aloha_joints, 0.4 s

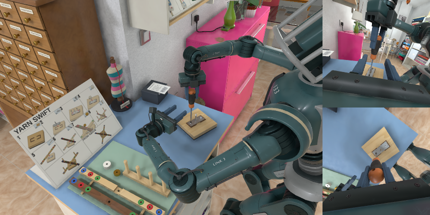R joints 95 1 -82 73 -87 99 115, 464 66 203, -1 1 -100, -67 -75 0, 33. L joints 52 55 -63 83 -16 71 -98, 467 160 181, -9 -100 2, -100 9 0, 50. Torso joints 359. Base. Camera -50 834 909, 52 -57 -64, -77 -64 -6
[0.912, 0.958, -1.104, 1.449, -0.279, 1.240, -1.718, 0.45, 1.650, 0.011, -1.424, 1.271, -1.525, 1.727, 2.001, 0.30, 0.359, 0.000, 0.000, 0.000]

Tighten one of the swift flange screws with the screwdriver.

[0.912, 0.957, -1.104, 1.447, -0.279, 1.241, -1.718, 0.45, 1.643, 0.018, -1.417, 1.302, -1.543, 1.723, 2.890, 0.00, 0.359, 0.000, 0.000, 0.000]
